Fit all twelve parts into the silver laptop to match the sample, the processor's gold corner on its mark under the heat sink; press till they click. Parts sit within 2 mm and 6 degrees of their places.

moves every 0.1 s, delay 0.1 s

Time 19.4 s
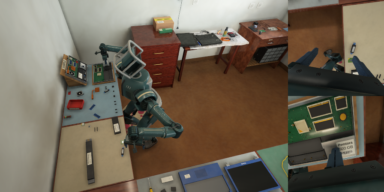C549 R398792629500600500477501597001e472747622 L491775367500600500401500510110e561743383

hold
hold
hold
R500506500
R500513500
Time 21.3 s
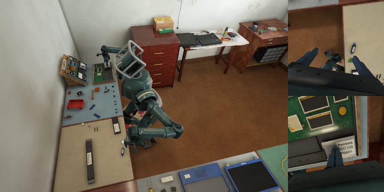C549 R401798630500600500478500597001e475748621 L492775367500600500401500510110e561743383

R500505500e502506499
R500508500e502507499
R500509500e500502500
R500509500e501501500
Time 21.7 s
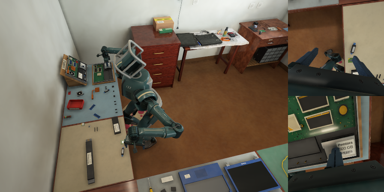C549 R401801630500600500478500597001e475750621 L492775367500600500401500510110e561743383

R500508500
R500505500
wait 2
R500502500
R500501500499500500512
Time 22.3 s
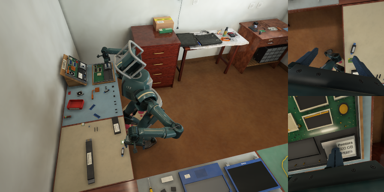C549 R401803630500600500478500597001e475750621 L492775367500600500401500510110e561744383

R500500500
hold
hold
R500499500
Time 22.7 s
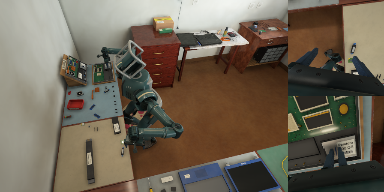C549 R401803630500600499478501597013e475750621 L492775367500600500401500510110e561744383

R500490500
R500482497500499500540
R497483483501495500540
R494489467501490500540e494499501
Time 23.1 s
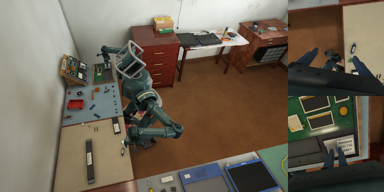C549 R400797627500600500475500597023e475748621 L492775367500600500401500510110e561744383

R490494453501485500534e490501502
R488498445500483500500e484500503
R486500441500482499500e476499504
R484500441500481499500e468497504
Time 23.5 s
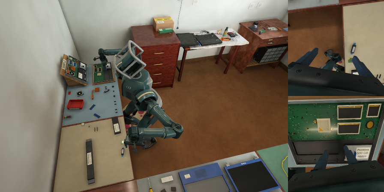C549 R395796604500600501452499588057e468748622 L492775367500600500401500510110e561744383

R483500441499481500500e462498502
R482500442499481500500e456496500
R480500443500481500500e450495497
R478500444500482500500
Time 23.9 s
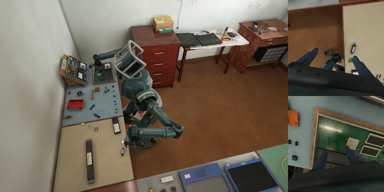C549 R388796579500600501429500571057e449746622 L492775367500600500401500510110e561744383

R474499444499482500500
R472500446499481500500
R470500448500481500500
R466500450500481500500
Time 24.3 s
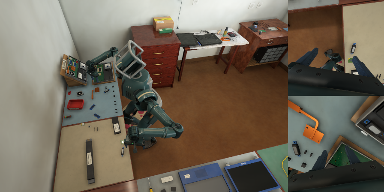C549 R376796555501600501412500548057e423743613 L492775367500600500401500510110e561743383

R461500453499482500500
R457500456499481500500
R452499463500481501500e458493460
R448499469500481501500e463492458
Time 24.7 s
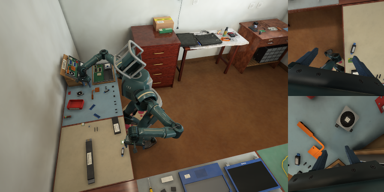C549 R358796536501600501402501522057e402740597 L492775367500600500401500510110e562743383

R444500478499481501500
R441501487499481500500
R439503498500482501500
R442507505500482501500
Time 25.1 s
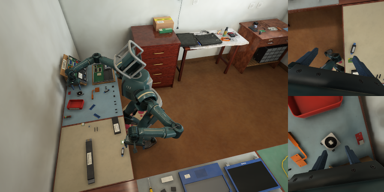C549 R333797529501600501400501494057e389739578 L492775367500600500401500510110e561743383

R454513508500486501500
R469517508500490501500
R485512507500495501500
R495504504
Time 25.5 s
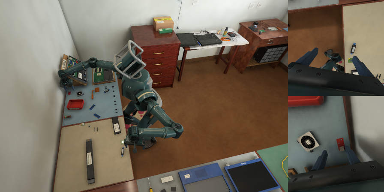C549 R319802532501600500403502478057e385742567 L492775367500600500401500510110e561743383

hold
hold
R499507503
R499513503500501500500
R500514502
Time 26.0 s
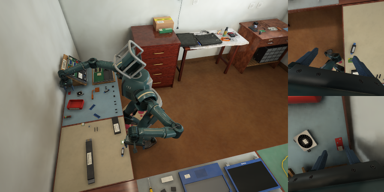C549 R319804532501600500402501478057e385743567 L492775367500600500401500510110e561743383

R500510500
R500506500
hold
hold
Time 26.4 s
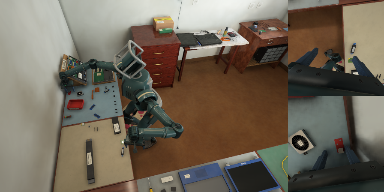C549 R319808533501600500402501479057e385745567 L492775367500600500401500510110e561743383

R500499500500500500460
R500499500500501500460
R500500500500501500460
R500500500500500500464
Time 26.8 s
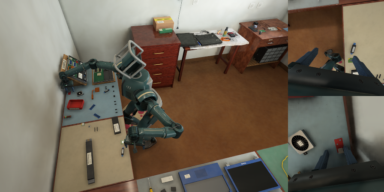C549 R319808533501600500402501480038e385745567 L492775367500600500401500510110e561743383

hold
hold
hold
hold
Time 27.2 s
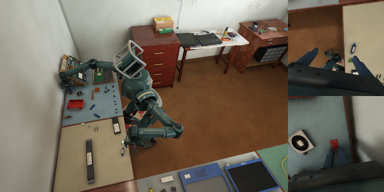C549 R319808533501600500402501479014e385745567 L492775367500600500401500510110e561743383

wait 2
R506483499
R515468497
R531469495
R547481495
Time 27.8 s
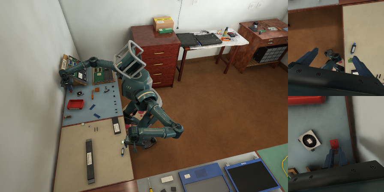C549 R326798531500600500402500479014e387740574 L492775367500600500401500510110e561743383

R556490501
R560495509e526495543
R559499522500500499500
R555500533
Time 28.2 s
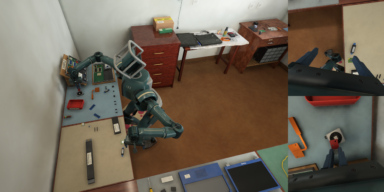C549 R350795536500600501402500479014e399739593 L492775367500600501401500510110e561743383

R546501543
R539501550
R533501556
R527501558
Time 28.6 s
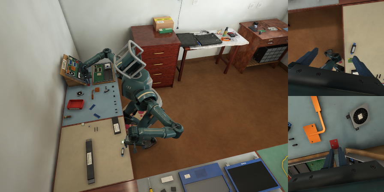C549 R368795556500600500402500479014e419742611 L492775367500600501401500510110e561743383

R522501560
R518501562501499500500
R515500563e545510513
R512500562
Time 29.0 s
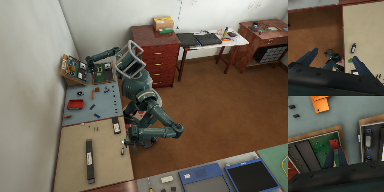C549 R376795583500600501402500478014e440745620 L492775367500600500401500510110e561743383

R509500562
R508500563
R507500563e520502502
R505500563e513503501
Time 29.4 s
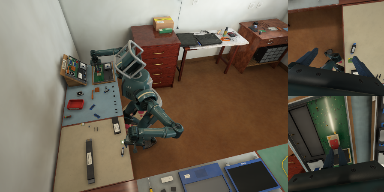C549 R379795610501600500402501478014e453747622 L492775367500600500401500510110e561743383

R503502563500500500500e507502500
R502505562e500499500 Le500499499
R501510551e497498500
R500514536e494500500
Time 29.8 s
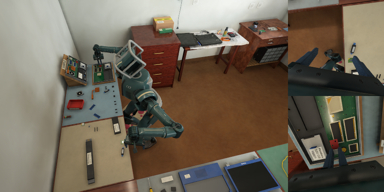C549 R380797635501600499402501479014e454747622 L492775367500600500401500510110e562743383

R499511520
hold
hold
hold
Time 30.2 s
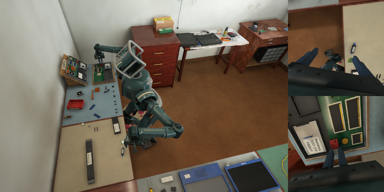C549 R380800641501600500402501478014e453747622 L492775367500600500401500510110e561743383

hold
hold
hold
R499500499
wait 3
R500503501
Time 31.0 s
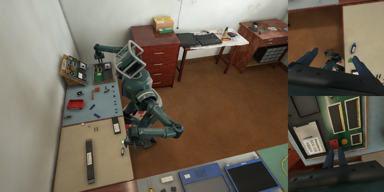C549 R380800640501600500402501478014e453747622 L492775367500600500401500510110e561743383

R501506501
R501508501
R500508500
R500508500
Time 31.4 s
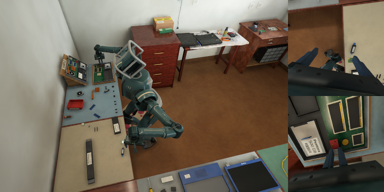C549 R380803641501600500402501478014e453747622 L492775367500600500401500510110e561743383

R500508500
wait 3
R500501500
hold
hold
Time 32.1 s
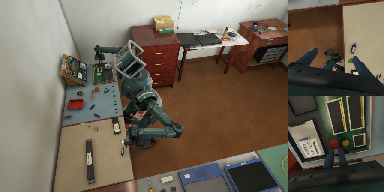C549 R380804640501600500402501478014e453747622 L492775367500600500401500510110e561743383

hold
R500500500
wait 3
R500500500500500500510
R500500500500500500507
hold
hold
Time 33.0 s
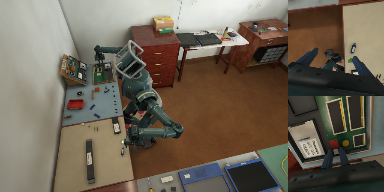C549 R380804640501600500402501478021e453747622 L492775367500600500401500510110e561743383

R500498500
R500492500
R500485497500500500521
R500481483500504500500
R499483467500508500500
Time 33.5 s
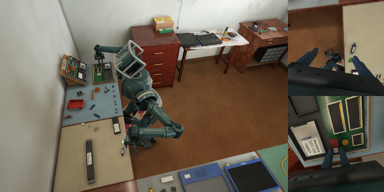C549 R380800639501600500402501479025e454746622 L492775367500600500401500510110e561743383

R498489452500511500500e504503500
R498495442500513500500e501503500
R497498437500515500500e496500500
R498499436499515500500e489499499
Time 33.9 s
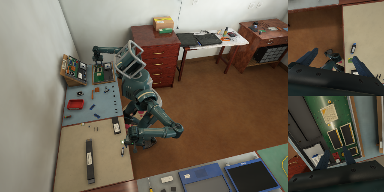C549 R380796618500600501400500496042e454746622 L492775367500600500401500510110e561744383

R497500436499515500500e483501498
R497500436499515500500e477499497
R497500436500515500500e472497496
R498500436500515500500e467495494
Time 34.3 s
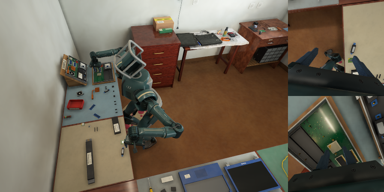C549 R379796590500600501402500519042e445746621 L492775367500600500401500510110e562743383

R498500436499515500500e463494491
R498501437499515500500e458495486
R497500437499515500500
R497500437499516500500
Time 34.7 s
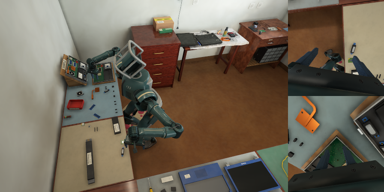C549 R378796562500600501408499540042e427743615 L492775367500600500401500510110e561743383

R498500437499516500500
R498500436499515500500
R497500437500515500500
R497500437500515500500e455493456
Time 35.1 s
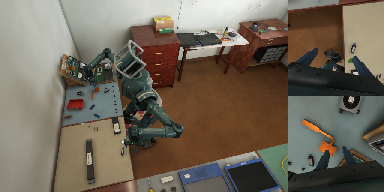C549 R377796535500600501419500559042e405741600 L492775367500600500401500510110e561743383

R497500437499515500500e460491453
R497499437499515500500
R498500436500515500500
R498500437500515501500
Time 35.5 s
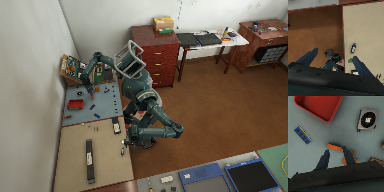C549 R376796507501600501435500576042e389738577 L492775367500600500401500510110e561743383

R498500437499515501500
R497500437499515500500
R497500437499515500500e490497437
R498500437500515500500
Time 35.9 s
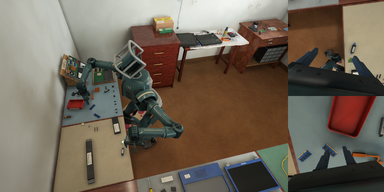C549 R375796480501600501453499588042e382737551 L492775367500600500401500510110e562743383

R498499436500515501500
R497501436499514501500
R497504437499514501500
R497508441499514500500
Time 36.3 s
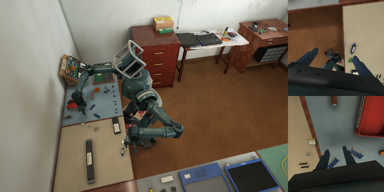C549 R375796452500600501474499596042e385738523 L492775367500600500401500510110e562743383

R498514456499511500500
R498518472500507501500
R498513487500504501500
R498504496
